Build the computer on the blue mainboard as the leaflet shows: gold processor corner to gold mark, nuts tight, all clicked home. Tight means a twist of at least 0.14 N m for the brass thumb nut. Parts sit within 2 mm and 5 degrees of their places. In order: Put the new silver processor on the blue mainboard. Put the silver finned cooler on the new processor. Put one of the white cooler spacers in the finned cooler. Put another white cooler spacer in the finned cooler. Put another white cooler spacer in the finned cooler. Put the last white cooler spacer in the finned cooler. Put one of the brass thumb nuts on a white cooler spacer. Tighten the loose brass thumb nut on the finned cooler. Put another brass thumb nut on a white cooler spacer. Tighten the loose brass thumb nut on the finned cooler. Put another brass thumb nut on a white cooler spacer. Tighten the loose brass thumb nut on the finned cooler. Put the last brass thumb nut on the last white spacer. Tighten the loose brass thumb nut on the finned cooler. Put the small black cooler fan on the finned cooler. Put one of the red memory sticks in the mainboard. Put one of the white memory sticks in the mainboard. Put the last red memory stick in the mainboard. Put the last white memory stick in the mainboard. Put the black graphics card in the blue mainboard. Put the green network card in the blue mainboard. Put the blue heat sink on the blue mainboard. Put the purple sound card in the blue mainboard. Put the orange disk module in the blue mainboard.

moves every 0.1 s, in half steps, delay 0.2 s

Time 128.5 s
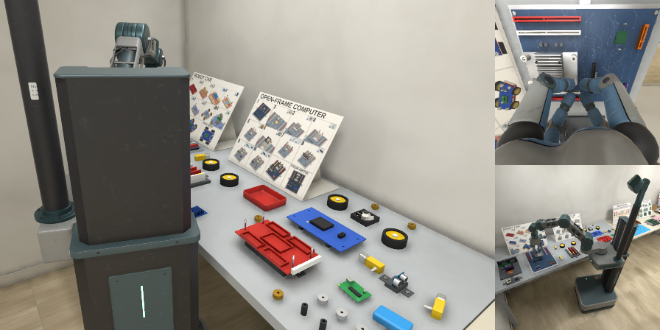C523 R405612619500600500401500515019t500481657i518500657m500519658r481500657e406524550

R504500378500508498500
R503500374498508498500
R501500374498506498500
R502500380498506500500
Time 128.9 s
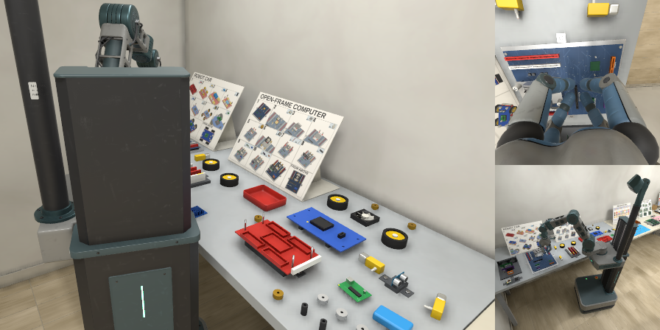C523 R405612594500600501402500520019t500481657i519500657m500519657r481500657e403511530

R503502388496508501500
R503502411496506499500
R502500433498504498500
R502500459
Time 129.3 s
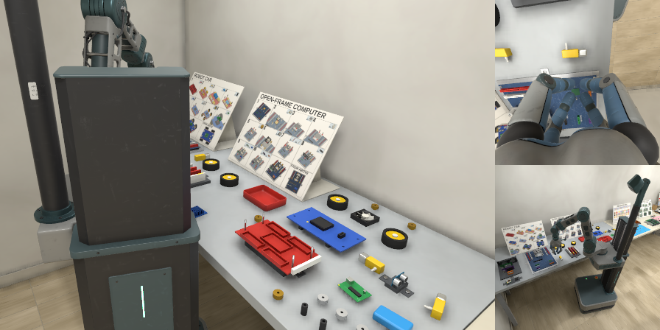C523 R406612570500600501403500525019t500481657i519500657m500519657r481500657e400504512

R503500477
R501502492
hold
hold
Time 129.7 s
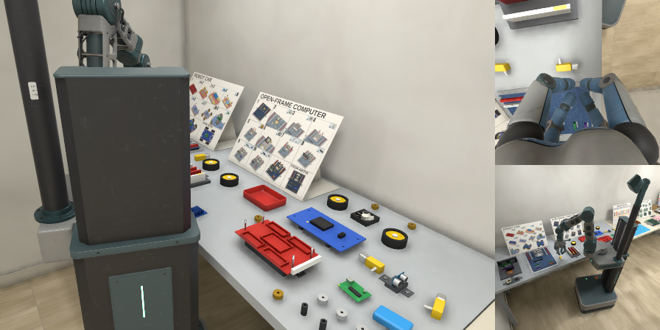C523 R406612564500600500403500526019t500481657i519500657m500519657r481500657e399503507

R500498500
hold
B500500497
B500500491
B501500484
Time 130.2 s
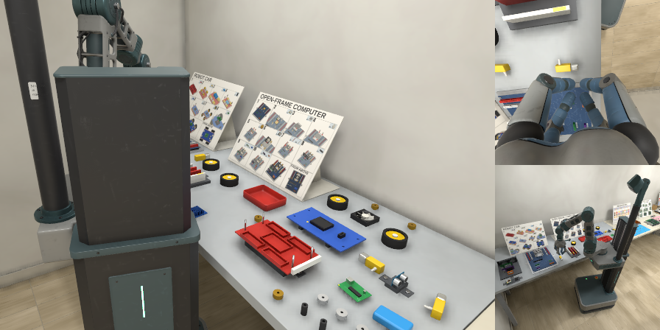C523 R406612564500600500403500526019t500481657i519500657m500519657r481500657e400503507

B502500478
B502500473
R502500500 B501500467
B502500462
